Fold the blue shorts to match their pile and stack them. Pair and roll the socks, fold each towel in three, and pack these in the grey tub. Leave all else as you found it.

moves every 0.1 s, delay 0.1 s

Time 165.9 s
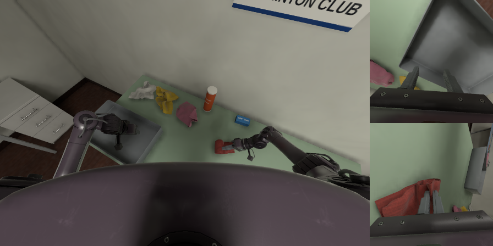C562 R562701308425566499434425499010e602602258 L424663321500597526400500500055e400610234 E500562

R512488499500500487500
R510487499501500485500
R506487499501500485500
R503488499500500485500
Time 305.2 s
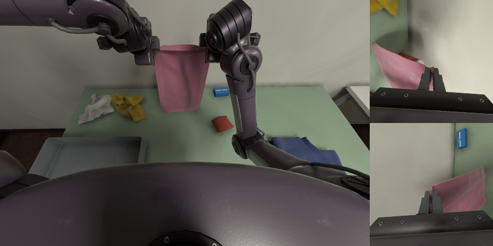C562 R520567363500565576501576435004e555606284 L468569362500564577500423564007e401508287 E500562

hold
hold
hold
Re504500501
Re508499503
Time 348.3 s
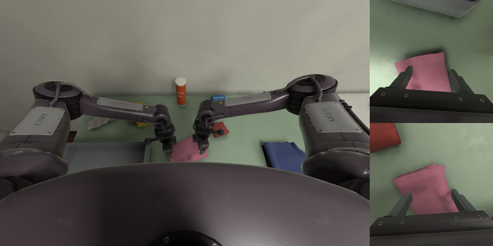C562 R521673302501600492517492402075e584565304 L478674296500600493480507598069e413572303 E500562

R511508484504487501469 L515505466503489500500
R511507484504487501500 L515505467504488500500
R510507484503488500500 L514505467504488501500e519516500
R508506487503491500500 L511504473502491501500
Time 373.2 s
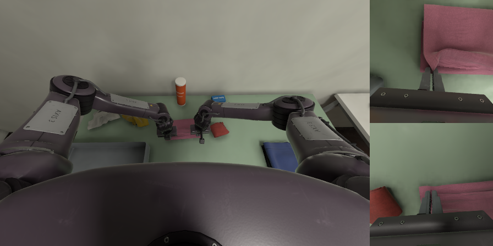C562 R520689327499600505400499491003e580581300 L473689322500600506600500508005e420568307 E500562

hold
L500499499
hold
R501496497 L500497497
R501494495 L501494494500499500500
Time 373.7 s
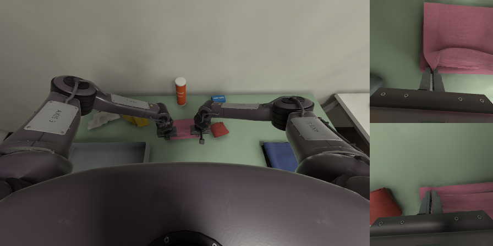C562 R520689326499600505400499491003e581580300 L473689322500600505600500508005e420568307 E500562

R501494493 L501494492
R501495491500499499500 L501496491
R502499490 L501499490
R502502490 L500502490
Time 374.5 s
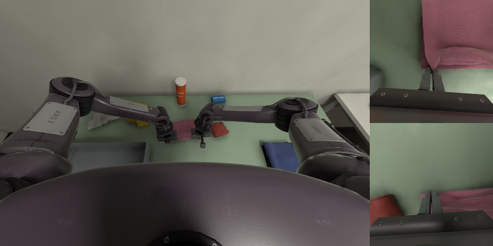C562 R521689321500600505400500491003e583581298 L473689317500600505600500509005e419569306 E500562

hold
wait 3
R500499499500500500521 L500500499501500500519
hold
hold
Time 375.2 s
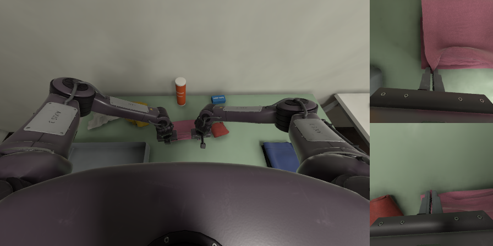C562 R521689321500600505400500491003e583581298 L474689316500600506600500509005e419569306 E500562

hold
hold
hold
hold
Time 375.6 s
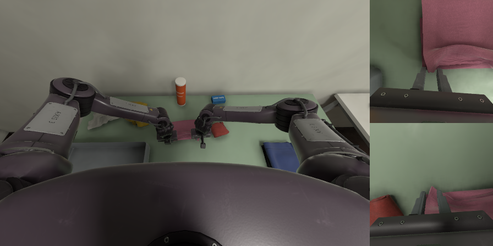C562 R521689321500600505400500491024e583581298 L474689316500600506600500509024e419569306 E500562

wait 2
R505499499e502496501 L494498499
R511499499500501500500e507495500 L489498499499500500500
R514498500 L485497498e486499495
R515496500 L483495498e481501492
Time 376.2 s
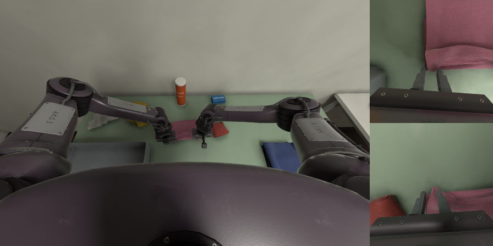C562 R524688321500600505400500492024e586579298 L470688316500600505600500509024e415568305 E500562

R515492500 L483491498e482499492
R513489499 L485488498e485492495
R511485500 L487485498e487489496
R510483500 L489483498
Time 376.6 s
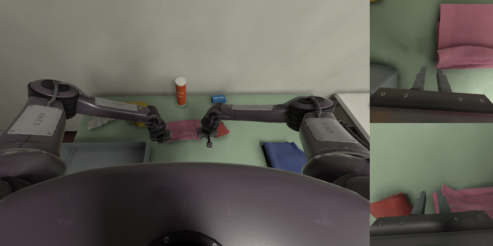C562 R530685321500600505400500492024e591576296 L463684316500600505600500509024e407565302 E500562

R508479500 L490479499
R506477500 L491477498
R503480500 L495481498
R501485500 L497486498
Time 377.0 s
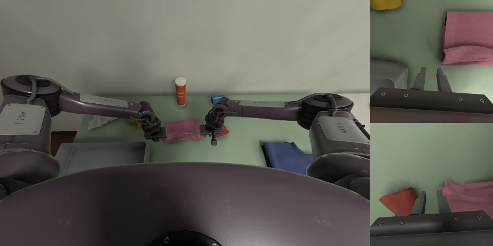C562 R533676322500600505400500492024e596571296 L459676315500600505600500509024e401560300 E500562

R501492499 L499492499
hold
hold
hold
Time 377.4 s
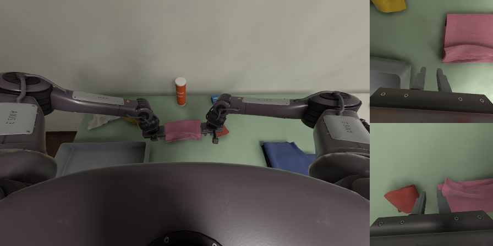C562 R533673322500600505400500492024e596571295 L459673315500600505600500509024e400559300 E500562

R502494497502497501521 L494494505502500500516
R505487495503493501500 L488487512504500500500
R508480494505489501500 L482481518505500500500
R509477492506487501500 L478479522506500500500
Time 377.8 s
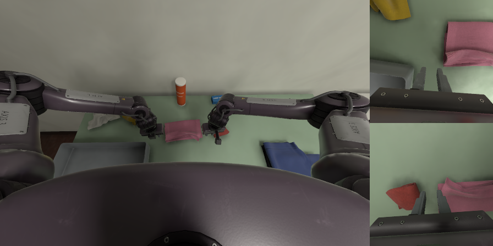C562 R535668320498600510402500482038e601568293 L454668320500600510600500509028e396555297 E500562

R509476491505486502500 L477480523507500500500
R509476492504485501500e519484487 L477483523507500500500
R509476492503485501500e515483488 L478489523506500500500
R508477492502486501500 L479494523506499500500
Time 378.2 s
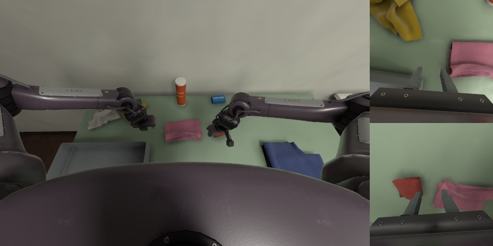C562 R539657317493599515408500460045e610560286 L444661331500598519600498509040e389550291 E500562

R507477491501486500500 L479497523506499500500e493495494
R507478490500485500500 L480498522505498500500
R507478490500485500500 L481499522505498500500
R507478491500485500500 L482499522505497499500e494506493
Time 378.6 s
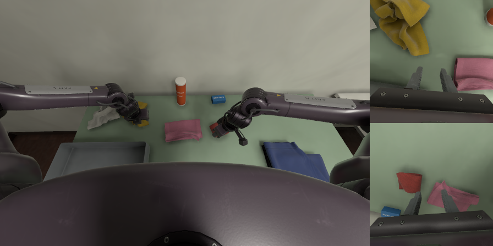C562 R542647314489598514419500441045e616555280 L435660342499596527599497511040e386548288 E500562

R506479490500485500500 L481499521505496499500e493508492
R505480490500485500500 L482499520505496499500e496508494
R504484491500488500500 L487500516504497499500e499505498
R503489494500492500500 L492499510503498499500e500500500
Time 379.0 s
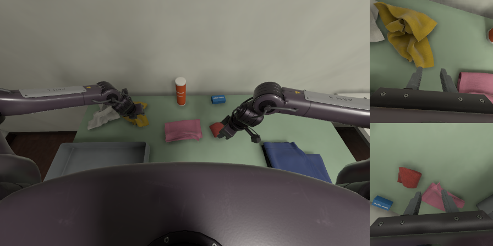C562 R545639310486598512434500425045e620551274 L428660351499594533599495516040e383552285 E500562

L496498505e501499501
R501499498 Le502500502
hold
hold
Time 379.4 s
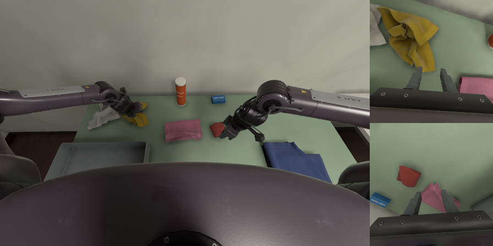C562 R545638309486598511436500423045e620551273 L427660352500594534598494517040e383551285 E500562

hold
B500506503
B501517508
B502530514
L494502499 B503540519
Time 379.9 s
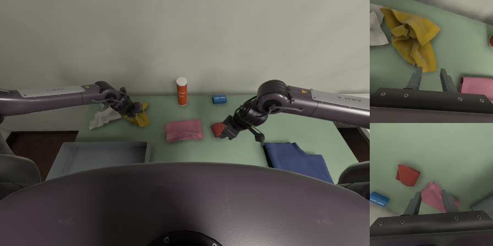C562 R544638309485598511436499423045e615551275 L426659352499594535598495517040e378551284 E500562

B503548523
B503553525
B502556527
R502499497500500500500 B502556527
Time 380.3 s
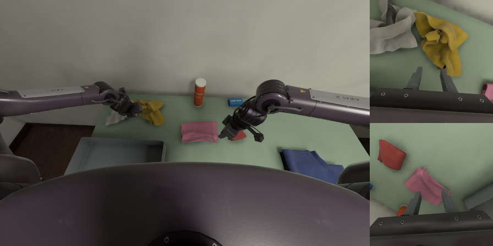C562 R545638309486598511436500423045e617551274 L427661352500594534598494517040e379551283 E500562

B502553525
B503547523
R502500500 B502540520
B502531515
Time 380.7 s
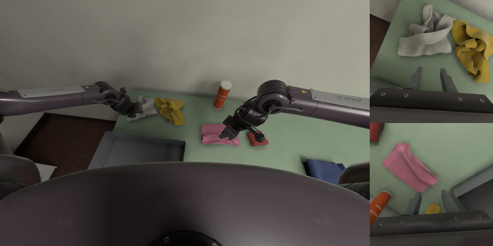C562 R546638309486598511436500423045e619551275 L428660352500594535598494517040e382551284 E500562

B501519509
B501507504
hold
hold
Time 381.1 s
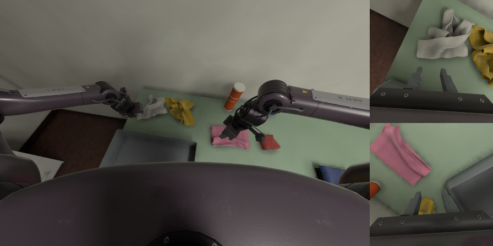C562 R547638309486598511436500423045e623551273 L429660352500594534598494517040e385551285 E500562

hold
hold
hold
hold
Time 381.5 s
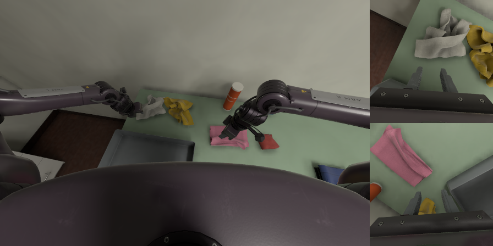C562 R545638309486598511436500423045e620551274 L427660352500594534598494517040e382551285 E500562

hold
hold
hold
R497501502500498500493 L502499499497497499500
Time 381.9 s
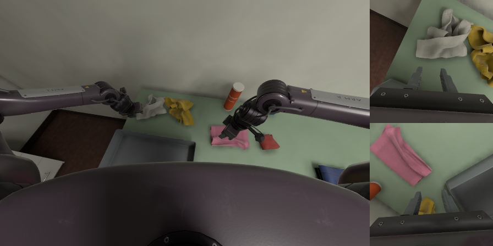C562 R545638309486598511436500423045e620551274 L427660352500594534598494517040e383551285 E500562

R492502506500496499500 L504500500494494498500
R489504509499494499500 L506500501491491496500
R487506512499492499500 L507500501488489495500
R486507512500491499500 L509500500488487496500
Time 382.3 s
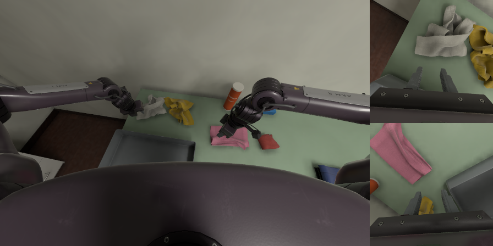C562 R542640313487599509442500419038e616552281 L429661353501597524596492528040e387552290 E500562

R487507512500492498500 L509500499489487496500
R487507511499492498500 L509499499490487496500
R487507511499492499500 L509499499490487496500
R487508512500492499500 L509500500490487497500
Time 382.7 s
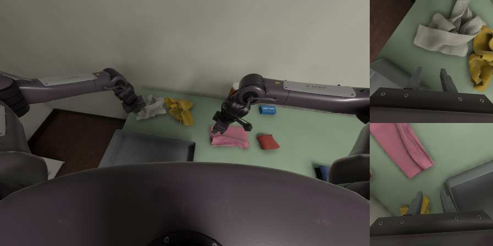C562 R535643318488599506453500412038e609553289 L433661353504600508587493548040e393554295 E500562

R488509512500492499500 L509500500491487497500
R488509512500492499500 L510500499493488497500
R488509512500492498500 L509500499494488498500
R489509511500492498500 L509500499495487498500
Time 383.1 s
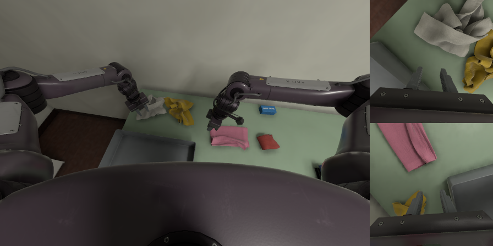C562 R530647324489599504464500407038e601555296 L437661353508600496576496565040e399556299 E500562

R489509512500492499500 L509500498496487498500
R489510512500492499500 L510500498497487499500
R490510511500493499500e479502513 L510500499498487500500
R491511511500493499500 L510500499498487500500
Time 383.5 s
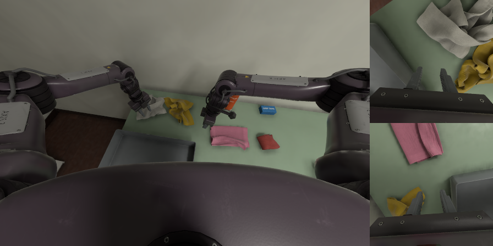C562 R525652330491600502476500403038e594556301 L441661353511599492562499579040e401558300 E500562

R491511512500492499500 L510500498499487501500
R491512512500492498500 L510500497499487501500
R491512512500493498500 L510500497499486501500
R491513511500493499500 L510501498500486501500
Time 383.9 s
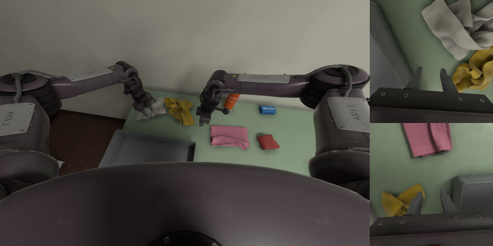C562 R521657335493600501487500401038e585558305 L445662352512599493544502590040e402560300 E500562

R491514511500493499500 L511501498500486502500
R492514512500493499500 L511501498499485502500e509502505
R492515512501493498500 L512500498500485502500
R492516512501493498500 L512500498500485502500
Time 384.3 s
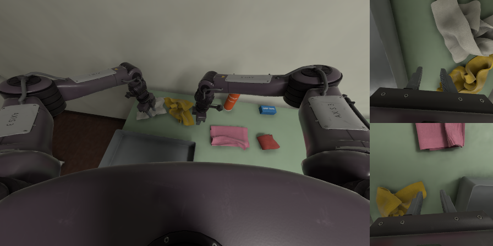C562 R517664341495600500498500400038e576561308 L450663352510599494523503597040e404562301 E500562

R492515511500492499500 L511501497500485503500
R493516511500492499500 L511501497500484503500
R494517512501493498500 L511501497501484504500
R494517512501493498500 L512501497502484505500
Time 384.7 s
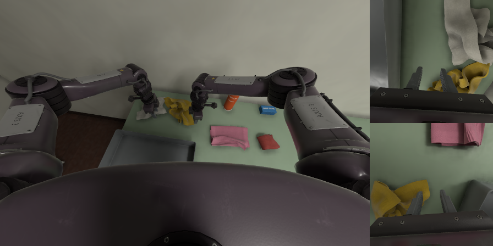C562 R514671347498600499510499401038e566565309 L455663351507600497499503600040e407564302 E500562

R494517511501493499500 L512501496502484505500
R495514508501495499500 L509500497501487504500
R497508505501497499500 L506500498501491503500
R499503502 L503499499
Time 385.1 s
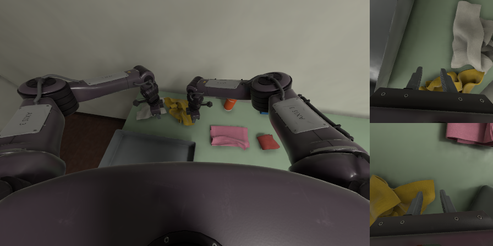C562 R511678351500600500519500402038e557568309 L459664351501600500478500597040e410566303 E500562

L502499498500499500500
hold
hold
R501504499500499500500 L500499499
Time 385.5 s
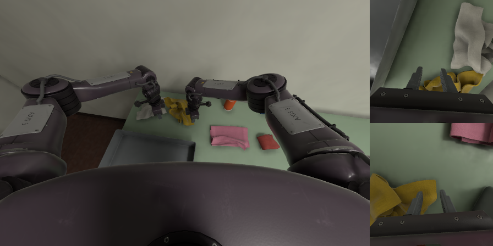C562 R511679352500600500519500402038e557569309 L460664350500600500475500597040e410566303 E500562

R501510499
R501515498
R500518499
R500520499500499501500
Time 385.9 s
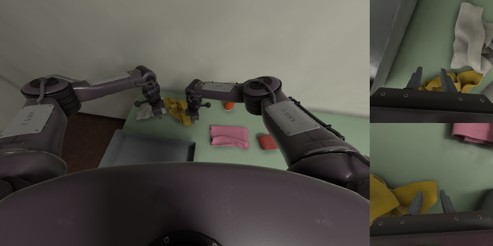C562 R511684352500600500520500402038e553573308 L459664350500600500475500597040e410566303 E500562

R501520499
R501515498500499500500
R501509499
R501504499
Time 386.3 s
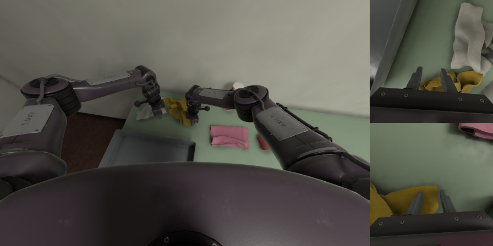C562 R510692352500600500522500402038e548578306 L459664350500600500475500597040e410566303 E500562

hold
hold
hold
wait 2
R502498497
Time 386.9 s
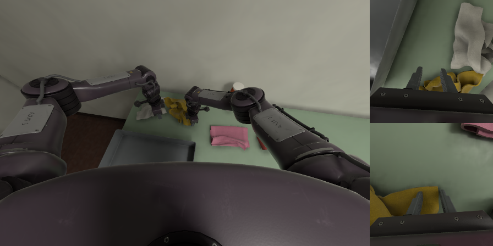C562 R511693352500600500522500402038e548578305 L459664351500600500475500597040e410566303 E500562

hold
hold
hold
R501500498
R501501498
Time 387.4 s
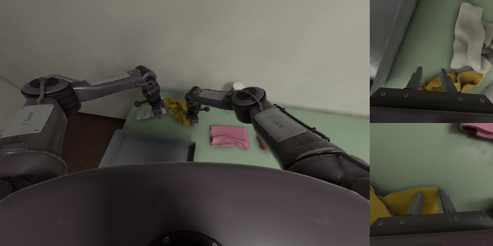C562 R511693352500600500522500402038e549578306 L459664351500600500475500597040e410566303 E500562

R501501498
R501501499
R501502498
R500502498
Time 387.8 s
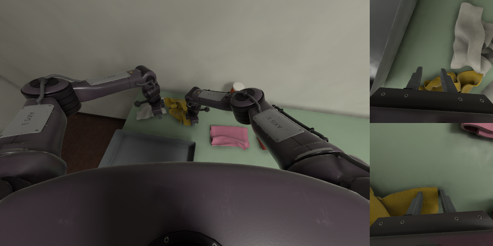C562 R511694352500600500522500402038e548579305 L459664351500600500475500597040e410566303 E500562

hold
R501501497
hold
hold
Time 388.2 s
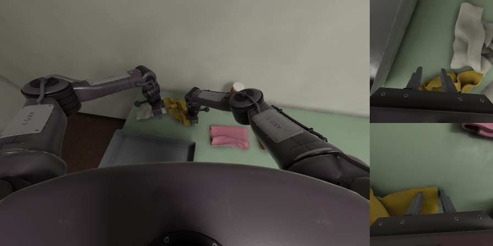C562 R511694353500600500522500402038e548579305 L459664351500600500475500597040e410566303 E500562

R501501497500500500462
hold
hold
hold
hold
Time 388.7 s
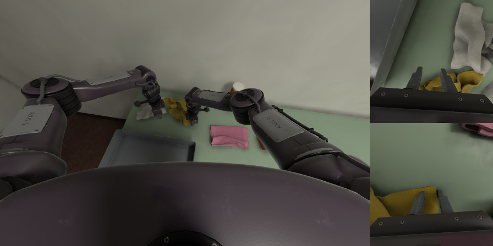C562 R511694353500600501522501402016e548579305 L459664351500600500475500597040e410566303 E500562

hold
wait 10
R502502497
hold
R502501496
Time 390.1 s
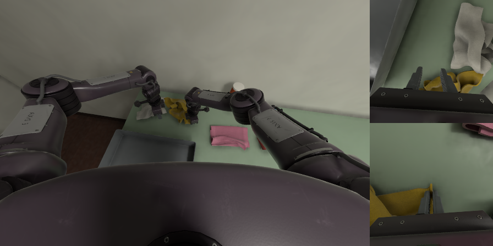C562 R511694353500600501522501402006e548579305 L459664351500600500475500597040e410566303 E500562

hold
hold
R503494496499501500500
R505486494
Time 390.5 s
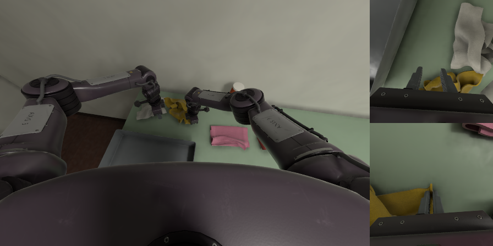C562 R511694353500600500522500402006e549578306 L459664351500600500475500597040e410566303 E500562

R507478494499503500500
R509473493499504500500
R511472492500504500500
R512474491500505500500
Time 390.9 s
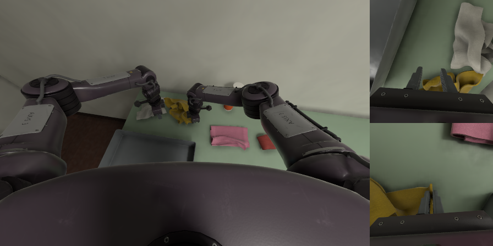C562 R514684350500600499517500402006e560571308 L459664350500600500475500597040e410566303 E500562

R513475491499506500500
R514477491499506500500
R517478490500506500500
R519480489500506500500
